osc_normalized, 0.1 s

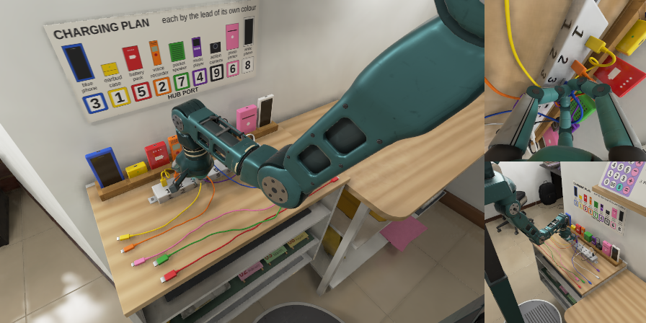R 552 103 54, 57 -1 -82, 82 0 57, 4, tips 0 2 146, 11 7 151, -14 8 151. Base. Camera 10 283 592, 61 -42 -67, -55 -83 1

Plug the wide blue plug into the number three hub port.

[-0.056, 0.025, 0.033, 0.000, 0.000, 0.000, 0.88, 0.000, -0.010, 0.006, 0.013, 0.006, 0.016, -0.016, 0.009, 0.013, 0.000, 0.000, 0.000]
